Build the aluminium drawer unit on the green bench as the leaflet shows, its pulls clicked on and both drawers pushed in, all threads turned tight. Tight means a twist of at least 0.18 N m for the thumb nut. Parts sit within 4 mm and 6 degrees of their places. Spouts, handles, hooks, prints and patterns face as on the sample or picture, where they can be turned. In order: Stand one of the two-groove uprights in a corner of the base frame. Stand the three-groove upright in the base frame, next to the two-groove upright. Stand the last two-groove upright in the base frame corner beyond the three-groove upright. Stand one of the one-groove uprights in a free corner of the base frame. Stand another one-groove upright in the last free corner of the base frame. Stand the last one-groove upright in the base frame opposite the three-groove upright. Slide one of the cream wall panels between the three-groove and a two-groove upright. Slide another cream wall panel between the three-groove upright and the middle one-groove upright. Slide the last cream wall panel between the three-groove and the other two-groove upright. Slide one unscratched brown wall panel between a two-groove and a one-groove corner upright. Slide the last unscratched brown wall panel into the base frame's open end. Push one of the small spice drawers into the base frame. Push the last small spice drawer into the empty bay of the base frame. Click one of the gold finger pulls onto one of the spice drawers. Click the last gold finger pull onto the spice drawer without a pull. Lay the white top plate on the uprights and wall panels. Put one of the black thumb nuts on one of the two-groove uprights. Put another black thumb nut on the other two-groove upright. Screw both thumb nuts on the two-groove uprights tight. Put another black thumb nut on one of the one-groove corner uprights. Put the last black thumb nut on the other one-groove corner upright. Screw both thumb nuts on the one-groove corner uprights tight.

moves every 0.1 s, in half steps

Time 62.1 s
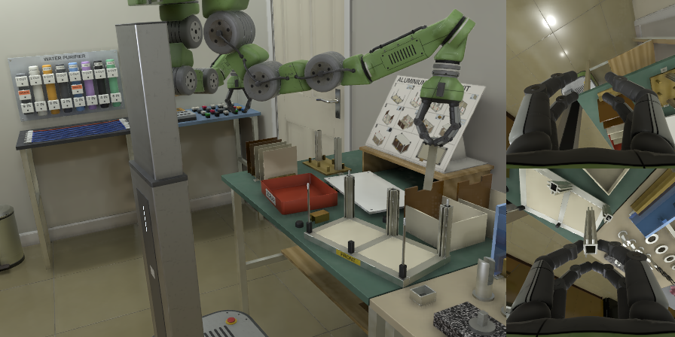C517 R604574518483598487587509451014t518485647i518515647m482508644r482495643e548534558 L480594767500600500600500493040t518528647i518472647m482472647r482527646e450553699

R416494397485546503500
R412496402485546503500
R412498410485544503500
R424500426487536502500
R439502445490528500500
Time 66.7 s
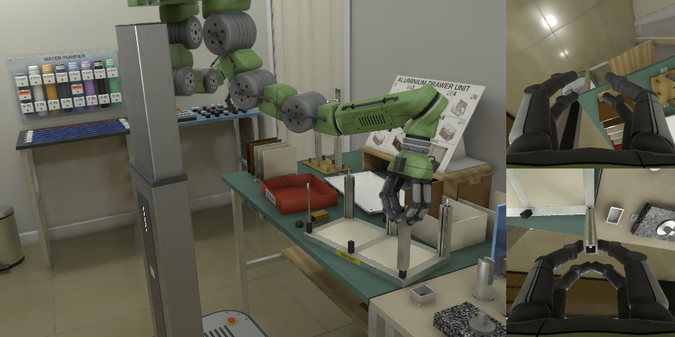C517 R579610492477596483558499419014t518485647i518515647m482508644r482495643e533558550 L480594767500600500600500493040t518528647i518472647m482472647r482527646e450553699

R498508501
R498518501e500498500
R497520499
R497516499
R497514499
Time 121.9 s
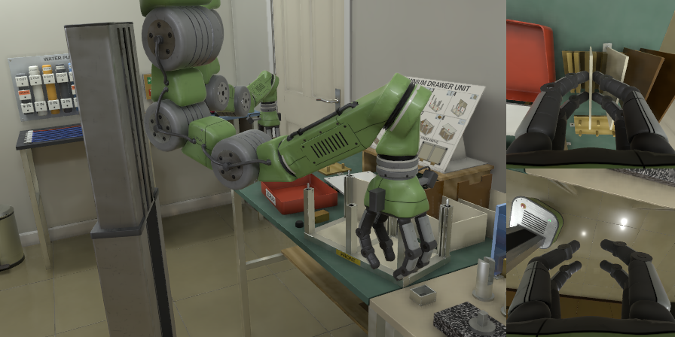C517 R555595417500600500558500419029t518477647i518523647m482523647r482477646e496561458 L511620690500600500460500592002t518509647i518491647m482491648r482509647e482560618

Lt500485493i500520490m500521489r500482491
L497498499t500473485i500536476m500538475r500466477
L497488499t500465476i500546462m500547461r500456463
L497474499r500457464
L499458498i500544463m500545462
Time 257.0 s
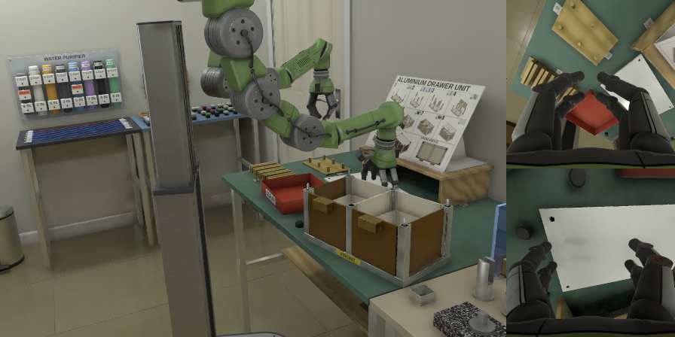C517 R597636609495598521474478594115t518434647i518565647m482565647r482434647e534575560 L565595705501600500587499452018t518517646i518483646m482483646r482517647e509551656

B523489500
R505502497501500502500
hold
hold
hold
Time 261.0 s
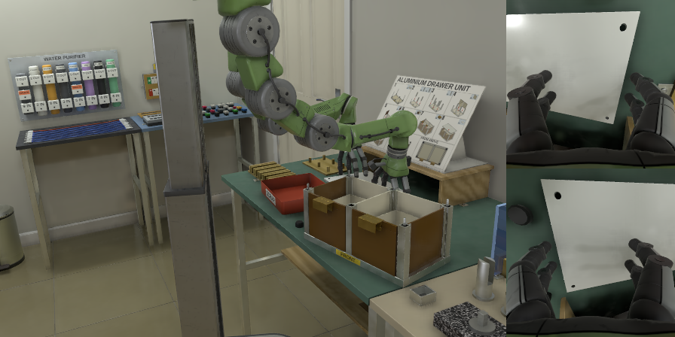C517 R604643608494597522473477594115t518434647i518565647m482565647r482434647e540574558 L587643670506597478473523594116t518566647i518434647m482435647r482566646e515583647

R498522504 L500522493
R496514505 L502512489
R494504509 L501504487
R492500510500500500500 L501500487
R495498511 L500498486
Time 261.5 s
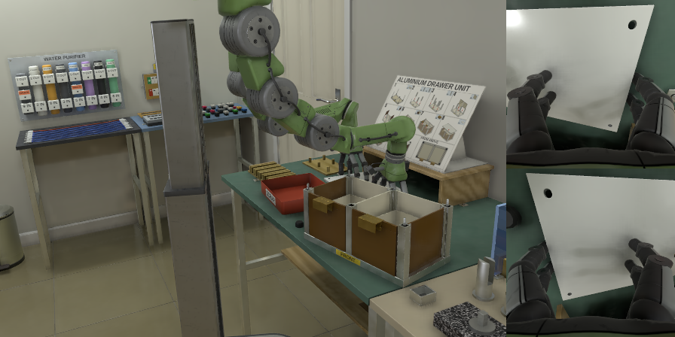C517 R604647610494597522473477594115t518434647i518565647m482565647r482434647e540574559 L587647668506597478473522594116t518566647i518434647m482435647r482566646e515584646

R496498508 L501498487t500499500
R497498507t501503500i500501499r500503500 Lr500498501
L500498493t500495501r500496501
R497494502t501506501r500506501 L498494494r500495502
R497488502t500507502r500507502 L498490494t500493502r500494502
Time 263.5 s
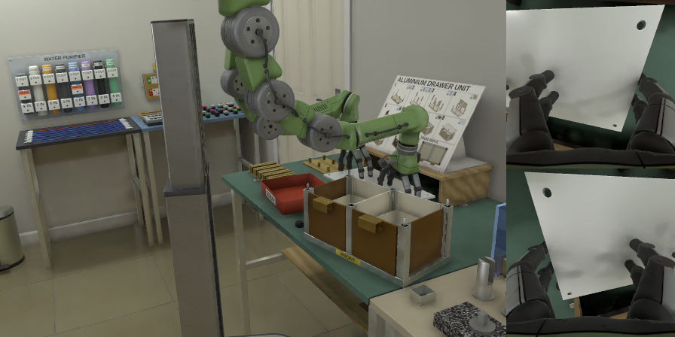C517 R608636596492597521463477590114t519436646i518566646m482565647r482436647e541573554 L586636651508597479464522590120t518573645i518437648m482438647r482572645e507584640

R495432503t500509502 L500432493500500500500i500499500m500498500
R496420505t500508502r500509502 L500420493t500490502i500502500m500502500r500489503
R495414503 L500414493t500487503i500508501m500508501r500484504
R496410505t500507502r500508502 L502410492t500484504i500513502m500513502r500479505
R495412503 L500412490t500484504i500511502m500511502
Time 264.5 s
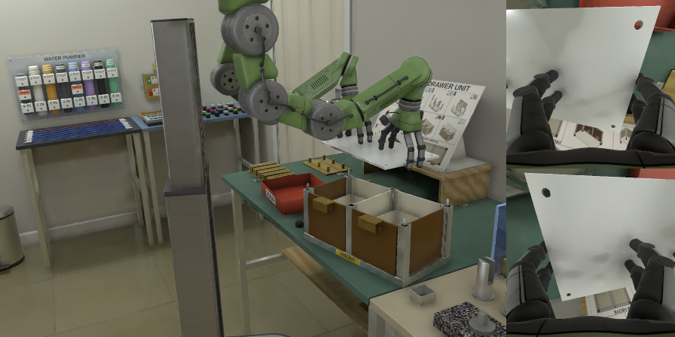C517 R606603589492598520462478590116t519434647i518566646m482565647r482434647e542565552 L584603643509598480461522590113t518571646i518442649m482443649r482570646e509572639

R480492427501492502500t499510501 L472490405499494498500i500495499m500495499r500494502
R479498422501492502500 L471494404497494499500i500496499r500493502
R479498422501492502500 L471496404497494499500t500493502m500497499r500493502
R480496424501492502500t500509501 L471498404497494499500
R480498424501492502500 L471496404497494499500t500489503i500504501m500504501r500488503
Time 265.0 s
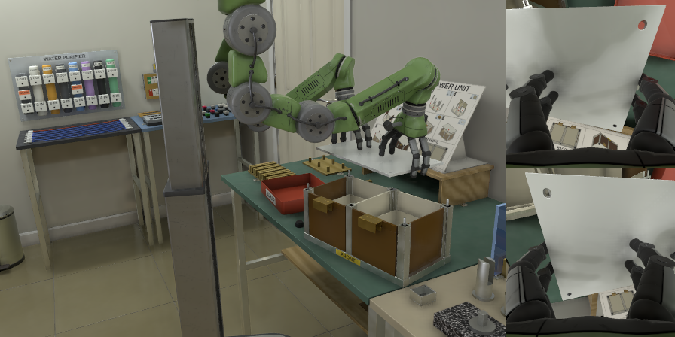C517 R602602568490597520456478587114t518435647i518566646m482565647r482435647e536563543 L576603621510598481456521587120t518573645i518437648m482438647r482573645e501577635

R478498425500494500500 L472496405497492499500t500485503i500510501m500510501r500481504
R477498424500494500500t501508502 L472496405498492501500t500482504i500514502m500514502r500477505
R478498425500492500500 L472494405497494499500
R478498425501492502500 L471494404497494499500t500488503i500502501m500502501r500485504
R478498428501492502500 L471494404497494499500t500492502i500495499m500496500r500490502
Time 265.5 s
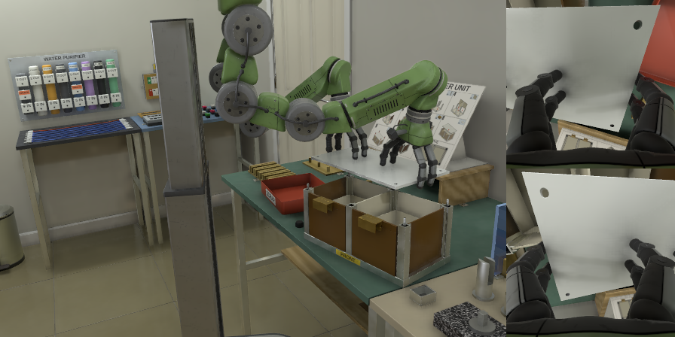C517 R598602547489598519450478584117t519432646i518566646m482565647r482432646e530560537 L569603598511598482450521584103t518568646i518449650m482450649r482567647e500581633

R478498428501492502500t500512502 L472496405497494499500t500494502i500493499m500492499r500493502
R477500426501492502500r500513502 L472494405497494499500t500494501i500492498m500492498r500494501
R478500425500494500500t500512503r500513503 L472494405497494499500t500494502i500493499m500493499r500494502
R480500427500494500500r500513503 L473494407497494499500t500494502m500495499r500494502
R480500431500494500500t500511502 L475496413497494499500t500493502i500496499m500496499r500494502
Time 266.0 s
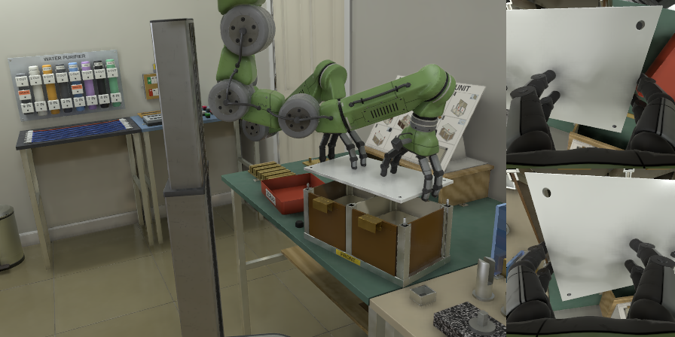C517 R594602527488597519445478581115t519435647i518566646m482565647r482435646e528556531 L562603575512598483446521581118t518573645i518439648m482440648r482572645e504583628

R481502443499494503500 L480498427497494499500
R485504457e497474488 L484500444497496499500t500492502
R489506476500498500500e497480492 L490502463t500490503i500502501m500502501r500489503
R491506494t500508501 L494502480497498499500t500488503i500505501m500505501r500487503
R492504503r500509502 Lt500485503i500509501m500509501r500482504
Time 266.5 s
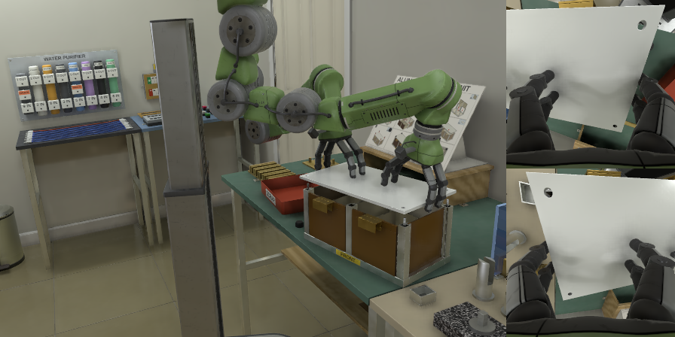C517 R592604515487597518443477579113t519436647i518566646m482565647r482436647e527553528 L558605563513598483443521579118t518572645i518439648m482440648r482572645e506584623

R494500506t500508502r500509502 L502494496t500482504i500513502m500514502r500477505
Rt500508502r500509502 Lt500484503m500510501r500479504
Lt500489502i500501500m500501500r500486503
Lt500493501i500494499m500494499r500491502
Rt499511502 L502494496t500495501i500492498m500492499r500494501
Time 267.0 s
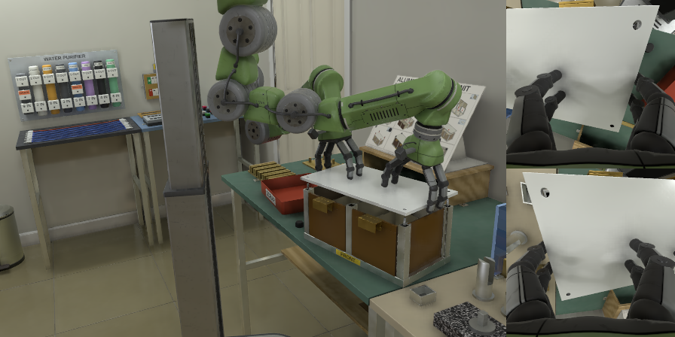C517 R592604515487598518443478579116t519433646i518566646m482565647r482433646e527553528 L558605563513598482443522579105t518568646i518447649m482449649r482567646e506584623

Rr500512502 Lt500496502i500491499m500491499r500496501
R495500511 Lt500495502i500493499m500493499r500496501
R495500511501498502500 L502496499t500494502i500495499m500495499
R495504511 L502500499t500493502i500497499m500497499r500494502
R495506511r500510502 L502502499m500498499
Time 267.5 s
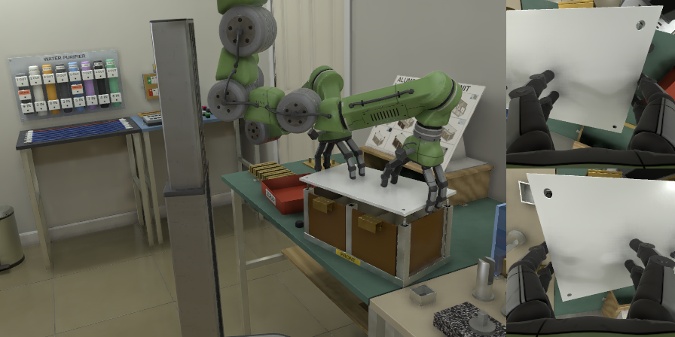C517 R592605516487597518442477578114t518435647i518566646m482565647r482436647e528553528 L558606563513598482443522579119t518572645i518437647m482439647r482572645e506584623

R494508509t501509501 L502504499i500498500m500498500
R496508508 L501506497i500500501m500500501r500491503
R494512506t501508501r500509502 L501506497499498498500t500488503i500505501m500505501r500486504
R496512508t500507502 L501508497t500485504i500511502m500511502r500481505
R494514509 L502510499t500480504i500518502m500518502r500474505
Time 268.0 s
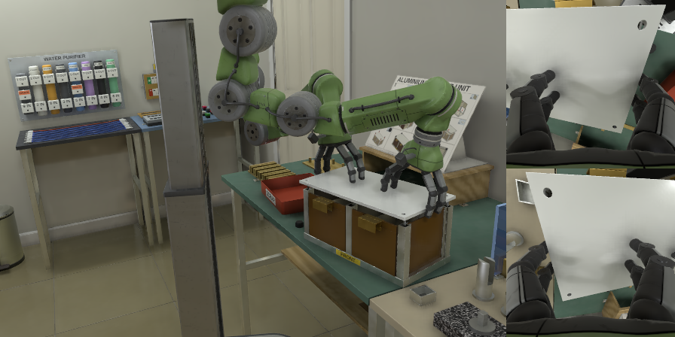C517 R592608516486597518442477578114t519435647i518566646m482565647r482435647e528555528 L558608563513598482442522578114t518571645i518441648m482442648r482571645e505585624

R494514509 L503514498t500480504i500516502m500515502r500474505
R494520506t500508502r500509503 L502518499t500485503i500508501m500509501r500479504
R499516506t500508502i500502500m500503499r500509503 L503514498t500492502i500501500m500502500r500489503
R501512502t500505503i500505501m500506500r500506504 L498508504t500499501i500499500m500498500r500498501
R502504496t500504503i500505501 L492502510t500502499i500497499m500496499r500503499
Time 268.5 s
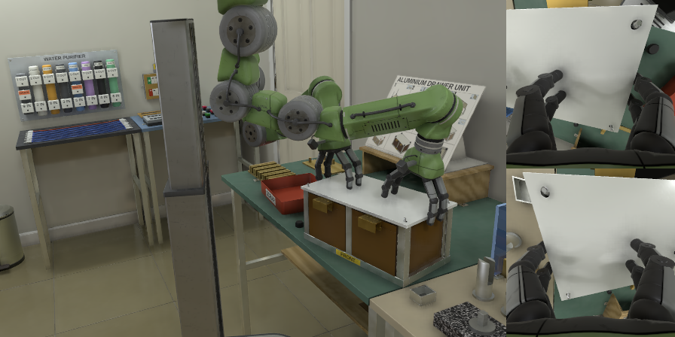C517 R593612515486597518442477578119t519432647i518567646m482566647r482432647e528557528 L558612563513597482442523578100t518566647i518450650m482451649r482565647e503587626

R505494489i500502500m500503500r500504503 L487494516t500503499i500497500m500495500r500504499
R508484487t500500501r500501501 L486484519t500504499i500496500m500496500r500505499
R508466490t500495498r500495498 L490468514t500505500i500486499m500486499r500506499
R504454495t500494498r500493497 L496456508t500503500i500485498m500486498r500503500
R499458498t500495498i500501500 L497460502i500487498m500488498
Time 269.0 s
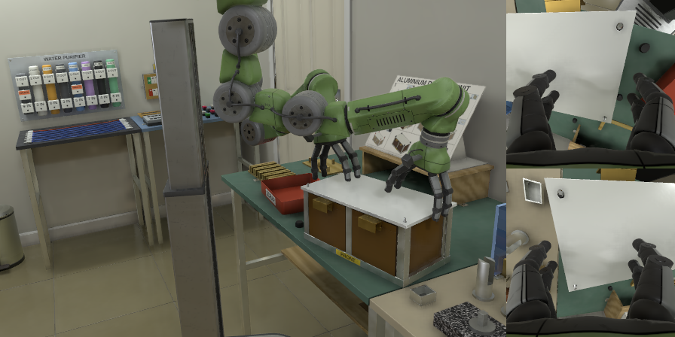C517 R595606513486597519442477578123t519432648i518570647m482571647r482433648e531553526 L556607567514597482442523578119t518572646i518437649m482436649r482571646e502586627

R496474501 L497474502t500499500i500493498m500493498
R497488502
L498496501i500498499
L498498501
R498498501
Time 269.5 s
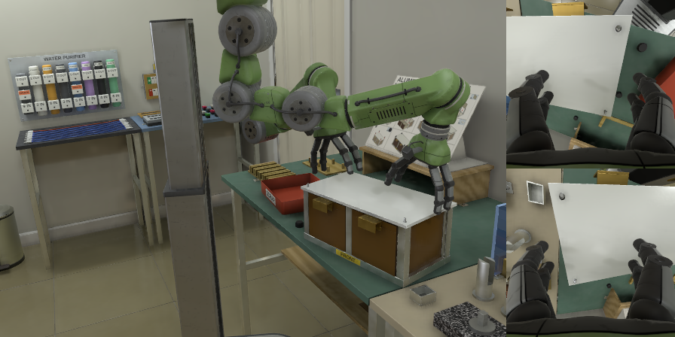C517 R595603512486597519442477578126t519429647i518571647m482571647r482429647e531551526 L555603567513597482442523578125t518571646i518430647m482430647r482571647e503584626

hold
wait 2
R498498504 L498500504
R497498507
hold
hold
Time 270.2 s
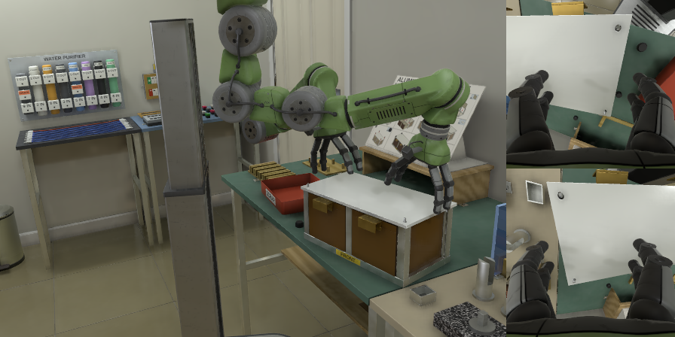C517 R595603513486597519442477578126t519429647i518571647m482571647r482429647e531551527 L555603567513597482442523578125t518571646i518429647m482430647r482571647e503584626

hold
R503494512499498498500 L508496512
R512488525498498497500 L520494523501500502500
R525486551497496495500 L541494542503500501500
R538486574494494494500 L560492563504500502500
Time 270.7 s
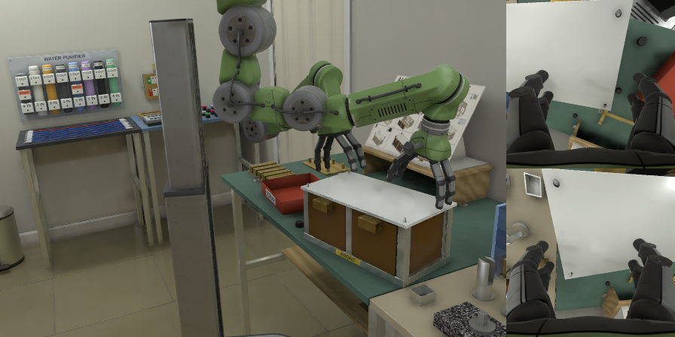C517 R598602518488598517441479578126t519429647i518571647m482571647r482429647e532552528 L560603571513598483442521579125t518571646i518429647m482430647r482571647e504583626

R550492599493490493500 L573490583504500502500
R559496612492490491500t500503500i500497500m500497500r500502500 L580490598504500502500t500496500i500503500m500503500r500497500
R563504619492490491500t500509500i500492500m500492500r500508500 L578492609506500501500t500491500i500508500m500508500r500492500
R563508619493490490500t500512500i500488500m500488500r500511500 L570492614507500503500t500488500i500512500m500512500r500488500
R561514618493488490500t500509500i500489500m500489500r500511500 L559492619507500503500t500490500i500511500m500511500r500489500
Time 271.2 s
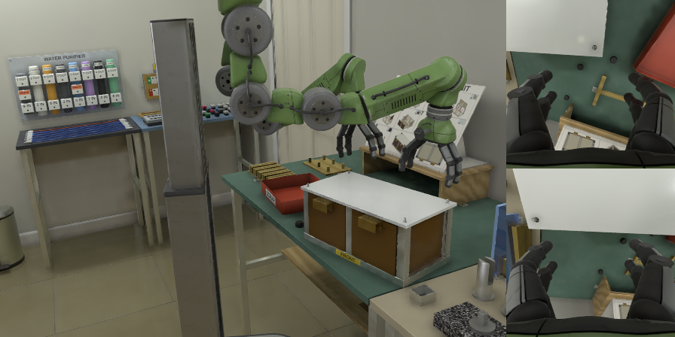C517 R613602545493599509433489573109t519438647i518563647m482563647r482437647e542555538 L580601596510599486442517579108t518562646i518438647m482438647r482563647e511577629

R559518617493488490500t500506500i500489500m500489500r500511500 L551490622507500503500i500511500m500511500r500489500
R559518612492490491500t500504500i500489500m500489500r500511500 L542492626507500503500t500496500i500511500m500511500r500489500
R555516603492492491500t500505500i500489500m500489500r500511500 L534492629506500501500t500495500i500511500m500511500r500489500
R543512582494492492500t500506500i500489500m500489500r500511500 L525492633506500501500t500494500i500511500m500511500r500489500
R530510559497494492500t500508500i500489500m500489500r500511500 L515492632507500503500t500492500i500511500m500512500r500489500
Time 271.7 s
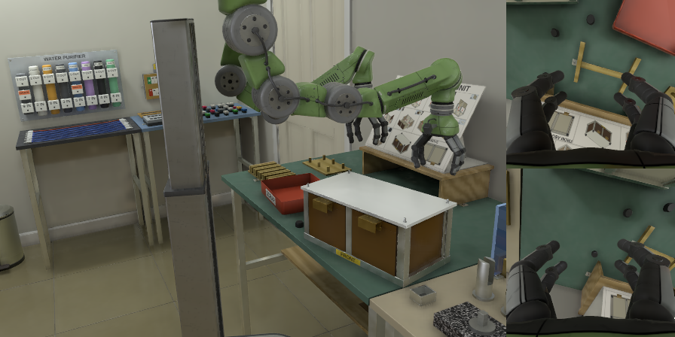C517 R628607572498600501426498567083t519447647i518546647m482546647r482454647e555553552 L591599629507599490442512580082t518552646i518454647m482455647r482546647e517570636

R516504530t500508500i500488500m500488500r500511500 L503492633507500503500t500491500i500512500m500512500r500488500
Rt500509500i500490500m500495500r500510500 L495492631508500502500t500491500i500512500m500512500r500488500
Rt500509500i500495500m500495500r500505500 L485490631508500502500t500492500i500511500m500510500r500489500
Rt500508500i500497500m500496500r500504500 L476490629508500504500t500490500i500505500m500505500r500495500
Rt500500499i500497499m500497499r500503499 L466492629508500504500t500488500i500504500m500504500r500496500
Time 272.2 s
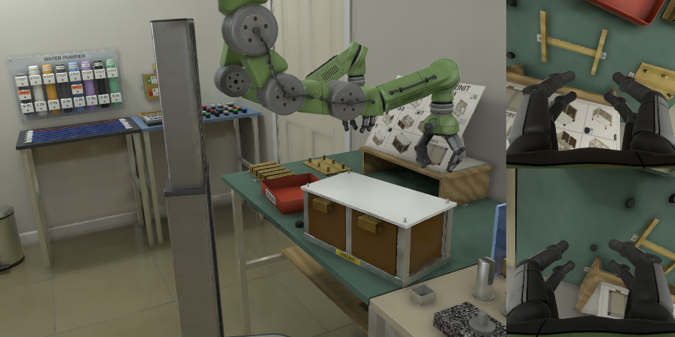C517 R630607576500600500425500567057t519461647i518534647m482535647r482466647e556553554 L589597663504600494441507581052t518538647i518470647m482470647r482530647e519563644

Rt500509498i500484497m500484497r500516497 L459494629507500503500t500497500i500507499m500507499r500493499
Rt500503500i500499500m500499500r500501500 L451494625507500503500t500487497i500524493m500524493r500476493
Rt500504501r500497501 L444492617507500503500t500496500i500500499m500499500r500500499
Rt500501500i500507501 L441492602507500503500i500493501m500493501r500507501
Rt500501500r500496500 L446492585507500503500i500488503r500512503
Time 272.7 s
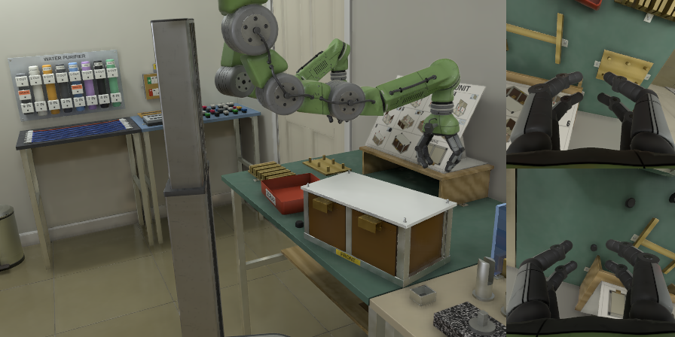C517 R631607576500600500425500567049t519466647i518531646m482532647r482469647e556553554 L577596695502600498441503581034t518527646i518477645m482477646r482523645e517559653

Ri500502500 L462494557m500495501
L475496534504500502500
L487498513
L495498503
hold
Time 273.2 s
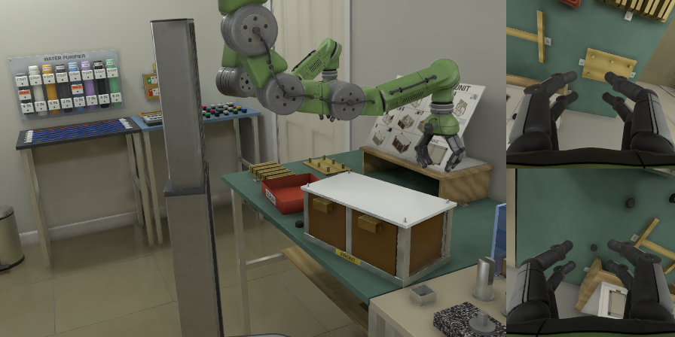C517 R631607576500600500425500567050t519467647i518533646m482532647r482467647e556553554 L571595704500600500441500581040t518528647i518472647m482472647r482528647e516558656

hold
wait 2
R498500497 L499498496
R498500494 L500496493
hold
hold
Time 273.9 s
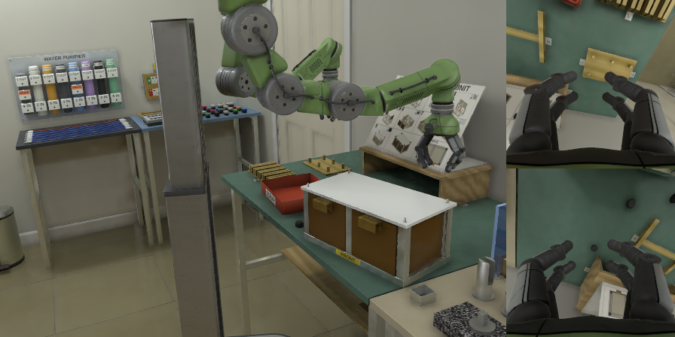C517 R631608576500600500425500567050t519467647i518533646m482532647r482467647e556553554 L572595703500600500441500581040t518528647i518472647m482472647r482528647e516558655

hold
hold
B501505500
B502517500
B503531500
L498504508 B503538499
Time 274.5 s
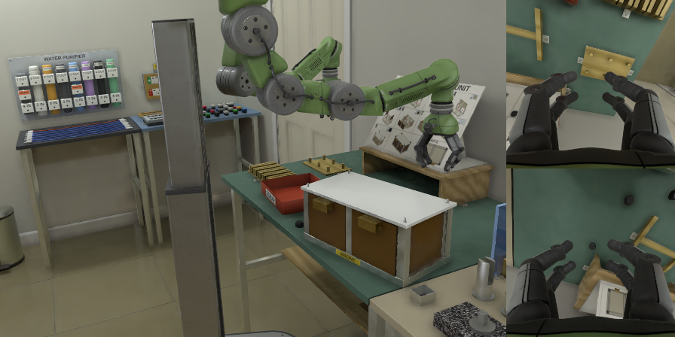C517 R631608580500600501425499567050t519467647i518533646m482532647r482467647e557553560 L572594707500600501441499581040t518528647i518472647m482472647r482528647e517558662

R498498516497500499500 B503537500
B502527500
hold
R497498481
hold
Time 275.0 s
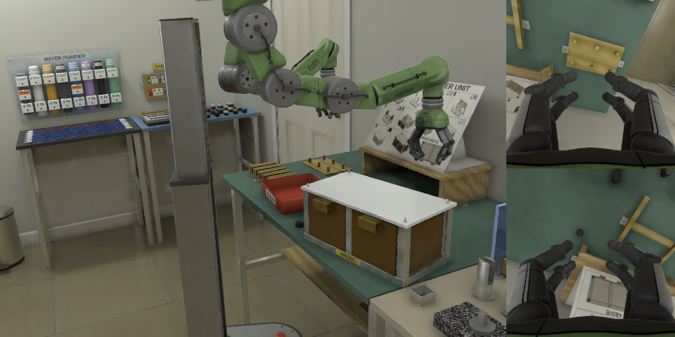C517 R631607595500600499425501567050t519467647i518533646m482532647r482467646e557553571 L572596723500600499441501581040t518528647i518472647m482472647r482528647e516558672

hold
hold
hold
hold
hold
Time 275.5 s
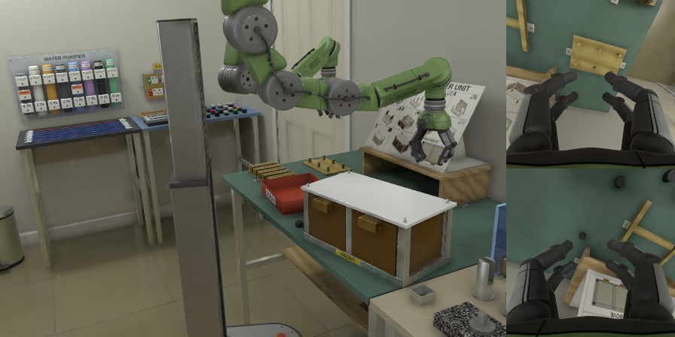C517 R631608593500600500425500567050t519467647i518533646m482532647r482467646e557553571 L572595720500600500441500581040t518528647i518472647m482472647r482528647e517558672

hold
hold
R497500492
R499512498 L498498497
R499528503
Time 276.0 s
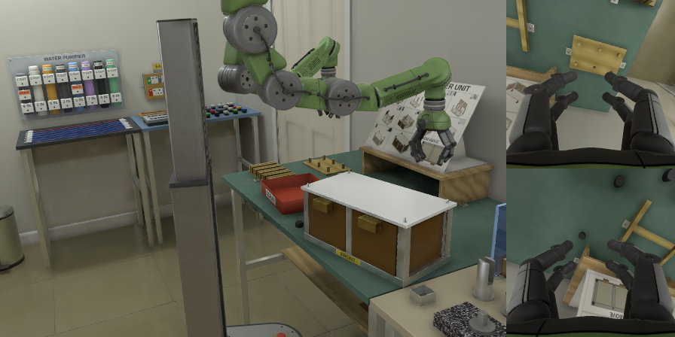C517 R631608592500600500426500567050t519467647i518533646m482532647r482467646e557553571 L572595720500600500441500581040t518528647i518472647m482472647r482528647e517558672

R499552503
R499572503500498500500
R499590498
R498594497
R497590495
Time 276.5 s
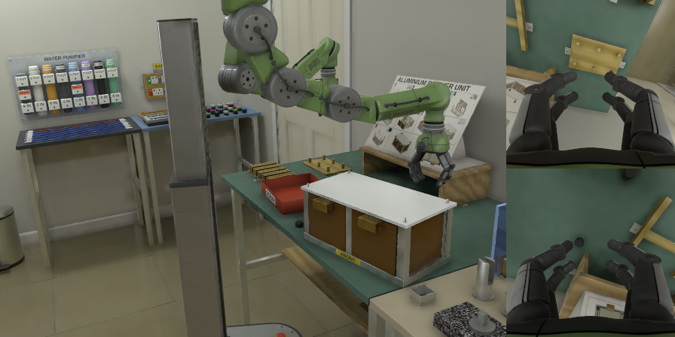C517 R631628593499600500425500566050t519467647i518533646m482532647r482467646e558558571 L572595721500600500441500581040t518528647i518472647m482472647r482528647e517558672

R498578497
R499558498
R499538498
R497518499
hold
